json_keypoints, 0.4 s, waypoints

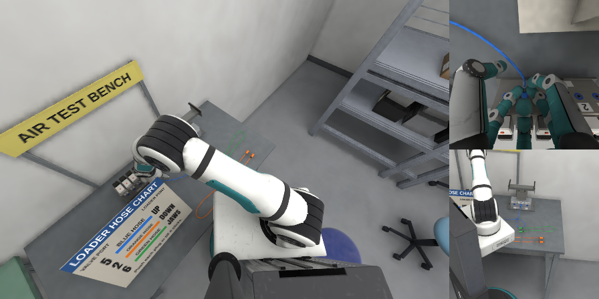R 343 559 912, 21 21 -95, 10 97 24, 45, tips 0 -60 146, 22 -7 147, 11 4 149, 12 -17 93, -6 -8 147. Base. Camera 5 187 1797, 48 -2 -87, -4 -100 0
{"arm": {"points": [318.4, 533.0, 1026.7, 340.3, 527.0, 904.4, 346.5, 590.1, 919.9], "thumb": [0.0, -59.7, 146.4], "index": [21.5, -7.2, 146.9], "middle": [11.1, 3.7, 148.6], "ring": [12.0, -16.6, 93.4], "little": [-5.8, -8.1, 147.2]}, "base": [0.0, 0.0, 0.000]}

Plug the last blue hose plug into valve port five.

{"arm": {"points": [317.8, 531.8, 1028.2, 334.0, 522.2, 905.7, 340.5, 582.6, 917.4], "index": [21.6, -6.9, 147.1], "middle": [2.5, 6.7, 147.6], "ring": [12.2, -17.0, 94.0], "little": [-5.7, -0.4, 146.2]}, "base": [-0.1, 0.2, 0.000]}
